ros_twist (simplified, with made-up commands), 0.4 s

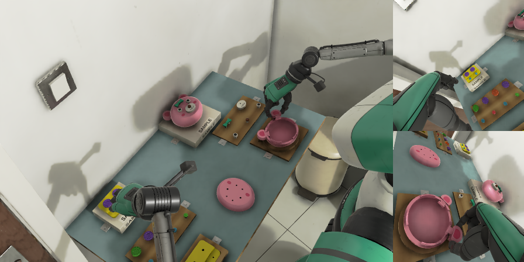R 454 -323 54, -1 0 -100, 61 79 -1, 17, tips 15 24 124, 15 68 125, 7 45 63, -10 42 56, -22 42 51. L 506 261 225, 0 0 -100, -99 10 0, 96, tips 15 12 123, 21 -106 124, 4 -106 125, -13 -107 122, -28 -104 102. Base. Camera 107 513 1044, 41 -49 -77, -82 -57 -7

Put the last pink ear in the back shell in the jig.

right_twist: {linear: {x: 0.001, y: 0.001, z: -0.025}, angular: {x: 0.00, y: 0.01, z: -0.01}}
right_gripper: {position: 0.002}
right_thumb: {thumb_x: 0.000, thumb_y: 0.000, thumb_z: 0.000}
right_index: {index_x: 0.000, index_y: 0.000, index_z: 0.000}
right_middle: {middle_x: 0.000, middle_y: 0.000, middle_z: 0.000}
right_ring: {ring_x: 0.000, ring_y: 0.000, ring_z: 0.000}
right_little: {little_x: 0.000, little_y: 0.000, little_z: 0.000}
left_twist: {linear: {x: 0.000, y: 0.000, z: 0.000}, angular: {x: 0.00, y: 0.00, z: 0.00}}
left_gripper: {position: 0.096}
left_thumb: {thumb_x: 0.000, thumb_y: 0.000, thumb_z: 0.000}
left_index: {index_x: 0.000, index_y: 0.000, index_z: 0.000}
left_middle: {middle_x: 0.000, middle_y: 0.000, middle_z: 0.000}
left_ring: {ring_x: 0.000, ring_y: 0.000, ring_z: 0.000}
left_little: {little_x: 0.000, little_y: 0.000, little_z: 0.000}
cmd_vel: {linear: {x: 0.000, y: 0.000}, angular: {z: 0.000}}
